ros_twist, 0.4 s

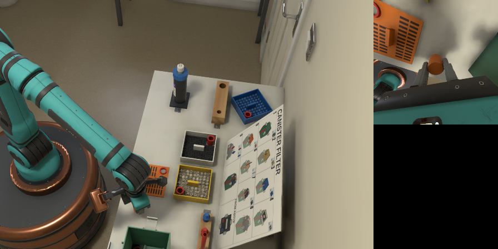R 439 -447 43, 1 0 -100, 22 -97 0, 35. Camera 424 -1009 1294, 16 55 -82, 97 -24 3

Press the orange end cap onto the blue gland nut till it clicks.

twist: {linear: {x: 0.079, y: 0.141, z: 0.127}, angular: {x: 0.00, y: 0.00, z: 0.00}}
gripper: {position: 0.024}
